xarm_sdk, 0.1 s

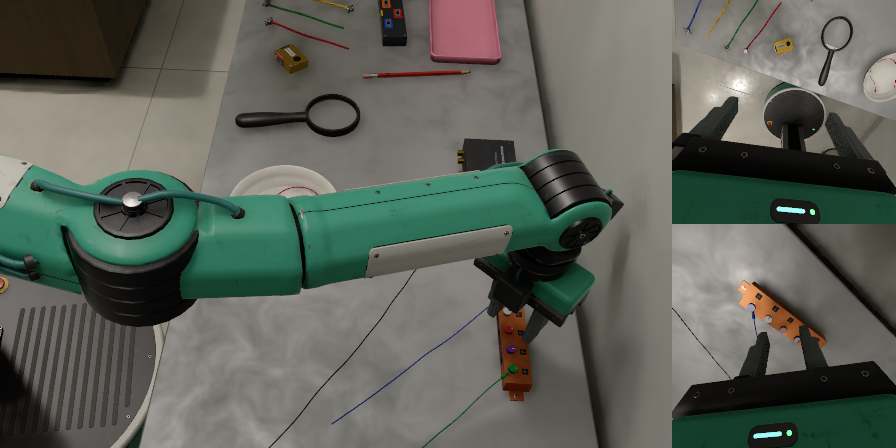R 815 -343 53, 0 0 -100, 63 -78 0, 38. L 539 188 301, 0 0 -100, 0 -100 0, 110. Camera 566 -738 757, 7 62 -79, 99 -10 0
right.set_servo_cartesian([814.9, -343.0, 52.9, 179.9, 0.1, 39.1])
right.set_gripper_position(293)
left.set_servo_cartesian([538.9, 188.2, 300.5, -179.9, 0.1, 0.0])
left.set_gripper_position(850)

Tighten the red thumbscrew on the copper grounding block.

right.set_servo_cartesian([812.7, -341.7, 78.5, 180.0, 0.2, 39.2])
right.set_gripper_position(464)
left.set_servo_cartesian([538.8, 188.2, 300.6, -179.9, 0.1, 0.0])
